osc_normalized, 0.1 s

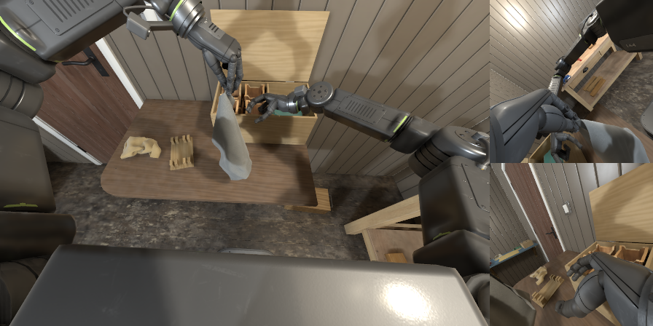R 548 -3 245, -40 76 -51, 88 48 2, 42, tips 13 12 104, 20 66 105, 6 67 105, -8 34 55, -18 33 50. L 445 55 403, -2 -10 -99, 20 97 -11, 0, tips 10 -37 105, 19 -41 105, 4 -43 107, -9 -36 47, -18 -35 43. Base. Head 3 57. Camera 124 3 613, 54 3 -84, 5 -100 0

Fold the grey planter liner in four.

[0.009, 0.015, -0.003, 0.003, 0.019, -0.010, -0.05, 0.000, 0.000, 0.000, 0.000, 0.000, 0.000, 0.000, 0.000, 0.000, 0.000, 0.000, 0.000, 0.000, 0.000, 0.000, -0.001, 0.003, 0.000, 0.000, 0.000, 0.000, 1.00, 0.000, 0.000, 0.000, 0.000, 0.000, 0.000, 0.000, 0.000, 0.000, 0.000, 0.000, 0.000, 0.000, 0.000, 0.000, 0.000, 0.000, 0.000, 0.000, 0.000]
